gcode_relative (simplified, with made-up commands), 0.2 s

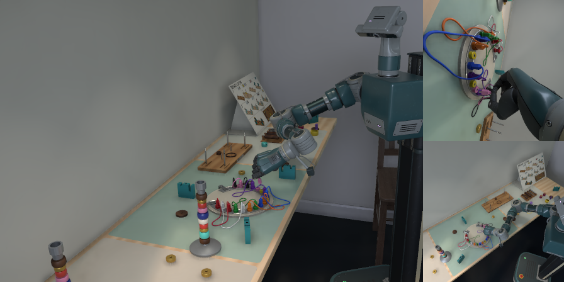R 551 -10 64, 33 -66 -67, 90 44 1, 0, tips 17 39 106, 19 50 108, 7 46 61, -10 44 55, -22 42 50. Base. Camera 937 1401 699, -15 -94 -32, -98 18 -6

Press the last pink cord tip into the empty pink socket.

G91 G1 X1.2 Y0.5 Z0.5
M100 (middle) 0.8 -0.9 0.3
M100 (little) 0.7 0.0 0.9
